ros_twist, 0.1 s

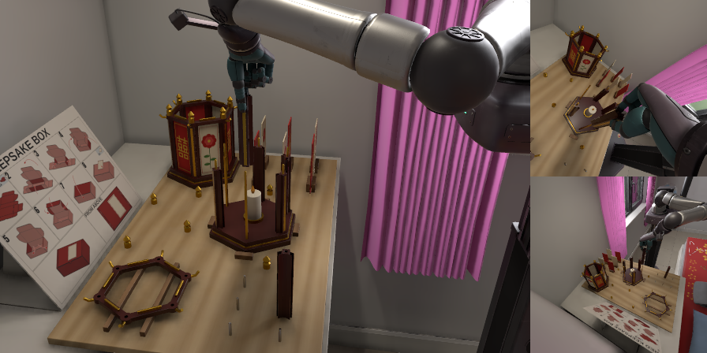R 544 15 366, -1 0 -100, -6 -100 0, 4, tips 15 32 125, 16 56 126, 6 45 63, -10 42 57, -21 40 53. Base. Camera 382 906 696, 12 -87 -48, -99 -13 0

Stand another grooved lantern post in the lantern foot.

twist: {linear: {x: 0.000, y: 0.000, z: 0.000}, angular: {x: 0.00, y: 0.00, z: 0.00}}
gripper: {position: 0.000}
thumb: {thumb_x: 0.000, thumb_y: 0.000, thumb_z: 0.000}
index: {index_x: 0.000, index_y: 0.000, index_z: 0.000}
middle: {middle_x: 0.000, middle_y: 0.000, middle_z: 0.000}
ring: {ring_x: 0.000, ring_y: 0.000, ring_z: 0.000}
little: {little_x: 0.000, little_y: 0.000, little_z: 0.000}
cmd_vel: {linear: {x: 0.000, y: 0.000}, angular: {z: 0.00}}
